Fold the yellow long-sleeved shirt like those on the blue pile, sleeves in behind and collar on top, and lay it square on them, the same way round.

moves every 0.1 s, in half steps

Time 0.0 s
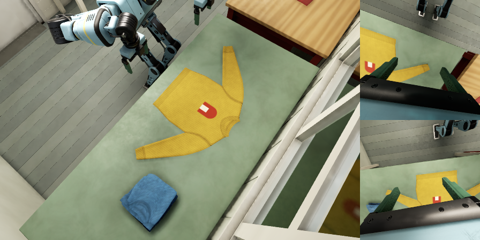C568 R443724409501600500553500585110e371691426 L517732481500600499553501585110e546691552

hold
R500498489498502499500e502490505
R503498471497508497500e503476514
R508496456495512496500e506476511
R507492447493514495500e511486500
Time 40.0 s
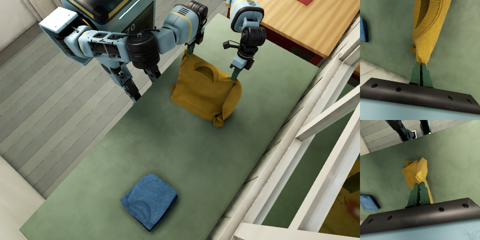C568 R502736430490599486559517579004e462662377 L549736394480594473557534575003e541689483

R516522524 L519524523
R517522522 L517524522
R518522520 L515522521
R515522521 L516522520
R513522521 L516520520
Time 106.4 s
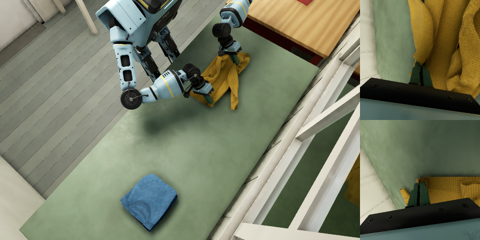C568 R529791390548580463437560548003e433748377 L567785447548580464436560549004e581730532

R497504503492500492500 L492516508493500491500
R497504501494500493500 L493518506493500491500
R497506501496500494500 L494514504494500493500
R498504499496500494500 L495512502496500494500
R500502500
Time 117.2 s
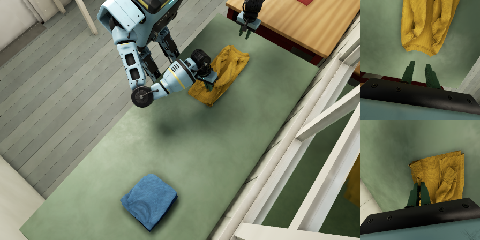C568 R527779404527594480424533555005e447745377 L575766478500600500421500561028e585715555

R476528512496508490500
R483530504496506490500
R491530501497504492500
R497528497497502497500
R500526496
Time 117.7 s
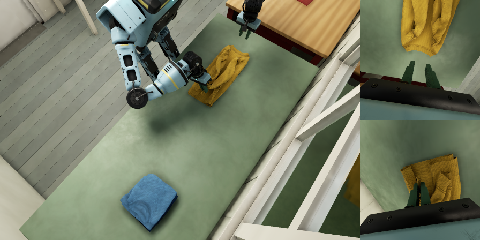C568 R523787405533591475430541558005e440749378 L575766478500600500421500561028e585715555

R500522496499500497500
R501514498
hold
hold
hold
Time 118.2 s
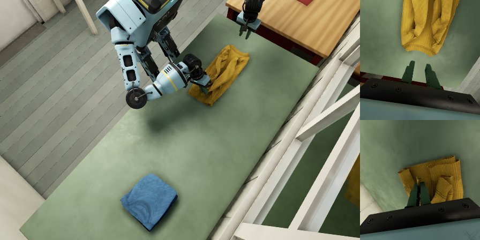C568 R523790405534591474430542557005e438750378 L575766478500600500421500561028e585715555

R500498500500500500510 L503500497500494500500e502492496
R500498500501500503513 L508500492500490500500
L510500491502488501500
R503500499502500501508 L510502491502486501500
L511502489500484500500
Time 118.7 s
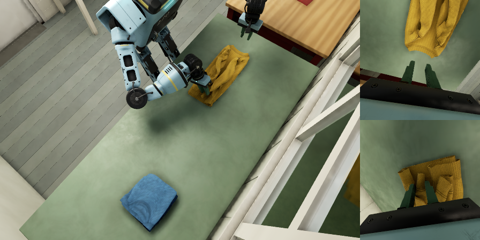C568 R523790405533591475429541558026e439750378 L577766476500600501415499552028e585714553

R502496501 L511500489500482500500
R498482504501502503500 L513500490502482501500
R494466504503504503504 L514502488502482501500
R494460504506504502500 L512502486500480500500
R495462507506506502500 L512502488500480500500
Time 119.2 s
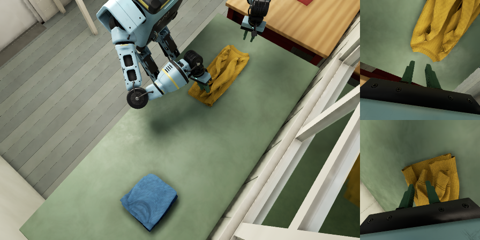C568 R522783406530593477430538561030e441748378 L581767473499600501407498536028e586715550

R498468516506510502500 L512502488503478499500
R500476526506516500500 L512502488503478499500
R501480533507520499500 L512504486500478500500
R502478538507520499500e533496509 L512504488500476500500
R502478542509522499500e538484503 L510504487502476501500
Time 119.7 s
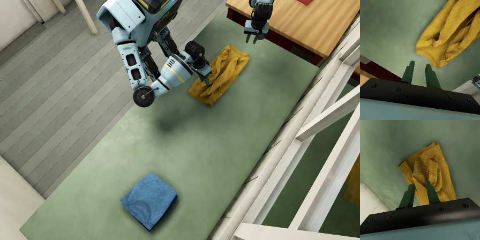C568 R522776414527594478442534574030e448748380 L584767470498600503401498514028e585715546

R506480544510524498500e542482504 L510504487502476501500
R507484546512526498500e544486508 L507506488502476501500
R509486545512526498500e547486511 L509504489500476500500
R513492547509528499500e548490515 L506506490500474500500
R516496550510528498500e548488520 L505506489502474501500
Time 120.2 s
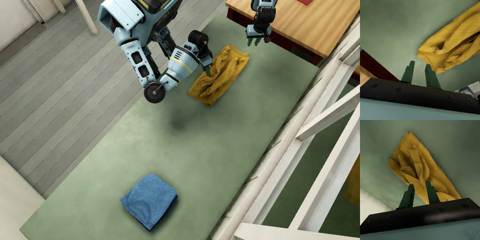C568 R525772427524595481464527589030e461744382 L586769466497600503401497490028e585716542

R520498551510530498500e549482518 L504506491502476501500
R520502551510532498500e553478520 L503508493502476501500
R521502554510532498500e554474520 L501506492502474501500
R522502557510532498500e554472522 L499506493502474501500
R524500557510532498500e552470526 L499506493501476498500
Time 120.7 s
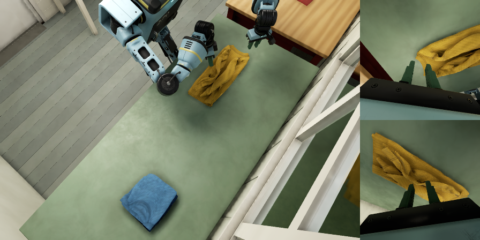C568 R531773442521596482493520598030e475738388 L586771464495600504406496466028e585717539

R526500556510532498500e551468528 L500506496501476498500
R529502555510532498500e551468530 L497508497502476501500
R530504553510532498500e547466533 L497510497502476501500
R530502553510532498500e544472535 L496512494501478498500
R531502552510530498500e537492541 L496514494501478498500
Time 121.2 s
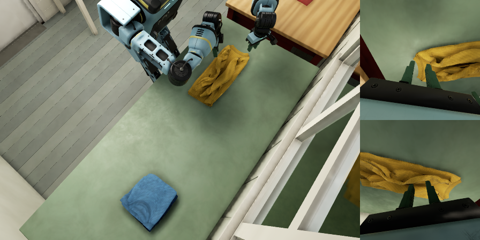C568 R539773457519597484523511597030e489729397 L586774463494600504416498446028e584719538

R534506549508528497500 L495516496501478498500
R535506547508526497500 L497512497501480498500
R534510544507522499500 L497514497501482498500
R534512544505520498500 L498514495501480498500
R532514543505520498500 L496514494502482501500
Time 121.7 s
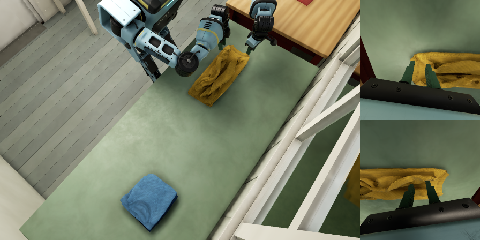C568 R548776470517597486545505589030e497732411 L585777462495600504428499431028e584721537

R531516541505518498500 L495514496502484501500
R530516538504518500500 L497514497500484500500
R527518535504516500500 L497512497501486498500
R526516532503514497500e513500538 L497510497501486498500
R521514528503514499500 L497508497500488500500
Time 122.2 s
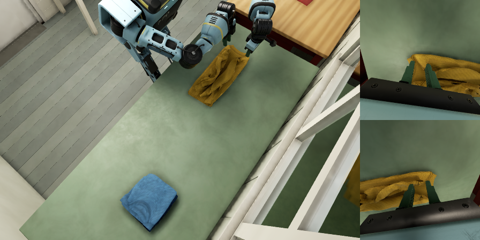C568 R556780479516598487559501581030e501734423 L584781461495600504438500421028e583723535

R513508516503508499500 L499506497500494500500
hold
L500500500
hold
hold
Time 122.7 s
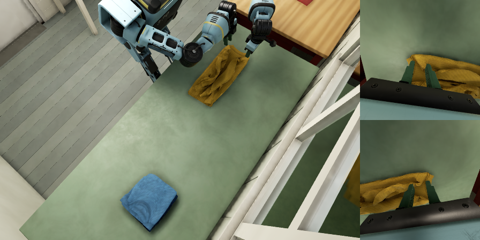C568 R557781481516598488560500580030e502735426 L584781460494600504440500420028e583724535

R502506501 L499506502
R502514501497500501500 L499512502497500501500
R503520503 L497518501
R503520503497500501500 L497522501497500501500
R503522503497500503500 L497524503496500500500
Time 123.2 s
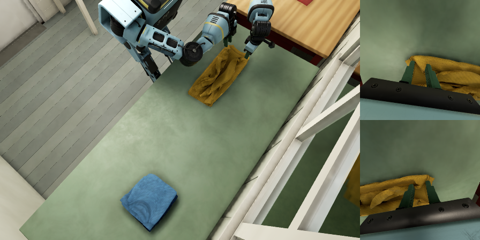C568 R557785481515598486561502580030e502736427 L583786461494600502440498420028e582725536

R504524502 L497524503496500500500
R504524502497500501500 L497524503497500501500
R504522502497500501500 L497522501497500501500
R503520503 L497520501497500501500
R501516503499500502500 L498516504497500501500
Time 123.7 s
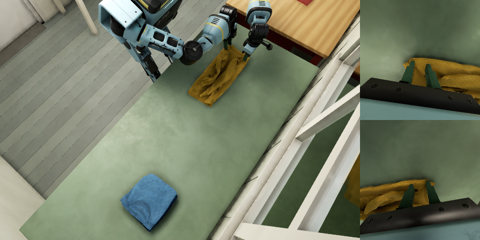C568 R558792482514598484560505580030e502738431 L582792461493600500440495420028e582729538

R502510501 L499508502
hold
hold
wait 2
R500502500 L500504500
R501504498 L500506500
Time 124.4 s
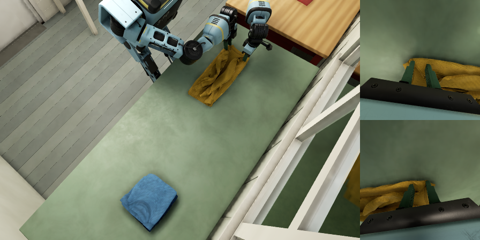C568 R558792482513598483560505579030e502738432 L582792461493600499440495420028e582729539

R501506498 L500506500
R501506498 L500506500
R501506498 L500508500
R501506498 L500508500500500500503
R500508500 L498506499
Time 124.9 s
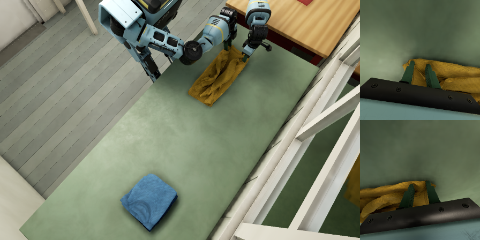C568 R559794481513598483560505580030e501739431 L582794461493600499440495420031e581730539

L498506499
R500504500 L500508500500500500497
R500504500
R501506498
hold
hold
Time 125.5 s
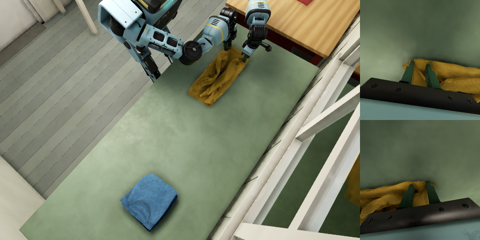C568 R559795481514598484560505580030e501739432 L582795461493600499440495420029e581730539

hold
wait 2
R500506500500500500497 L499506502500500500497
R501506498 L497506501
R499506497499500502497 L498506499499500502497
L496506498
